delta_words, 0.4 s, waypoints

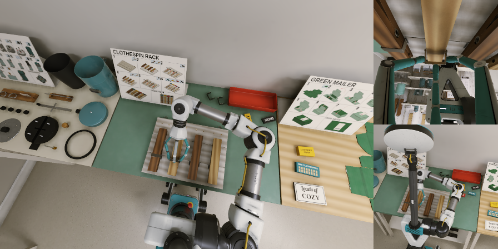R -64 730 82, -15 71 -69, 83 -29 -48, 33, tips 0 -35 199, 29 17 199, 0 0 197. Base. Camera 1634, 0 93 36, 100 0 0

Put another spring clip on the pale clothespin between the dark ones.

R down 19 tipaway 0 close 15t500504500i496495499m499501501 B500500500
